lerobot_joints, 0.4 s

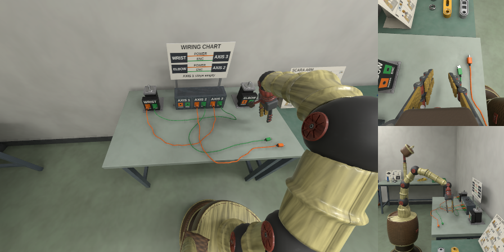R joints 0 8 21 88 -28 55 81, 649 -102 138, 18 -39 -90, -91 -42 0, 42. Torso joints 39. Camera 49 211 703, 58 16 -80, 26 -96 0
{"j1.pos": -0.5, "j2.pos": 8.5, "j3.pos": 20.8, "j4.pos": 88.3, "j5.pos": -28.5, "j6.pos": 54.6, "j7.pos": 80.8, "grip.pos": 32, "t1.pos": 39.0}

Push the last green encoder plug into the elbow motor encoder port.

{"j1.pos": 0.5, "j2.pos": 9.3, "j3.pos": 21.3, "j4.pos": 87.8, "j5.pos": -29.7, "j6.pos": 55.5, "j7.pos": 84.9, "grip.pos": 32, "t1.pos": 39.1}
